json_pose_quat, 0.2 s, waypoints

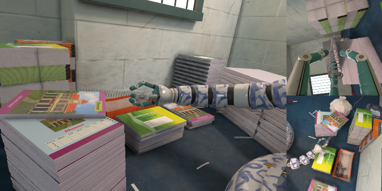R 697 75 240, 45 89 0, -60 30 -74, 34, tips 0 -25 146, 22 13 146, -22 13 146. Camera 140 490 480, 73 -61 -33, -61 -78 9
{"arm": {"position": [0.697, 0.075, 0.240], "rotation": [0.701, -0.584, 0.399, 0.092], "gripper": 0.034, "thumb": [0.000, -0.025, 0.146], "index": [0.022, 0.013, 0.146], "middle": [-0.022, 0.013, 0.146]}}

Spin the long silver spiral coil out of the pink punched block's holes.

{"arm": {"rotation": [0.647, -0.442, 0.549, 0.291], "middle": [-0.022, 0.012, 0.146]}}
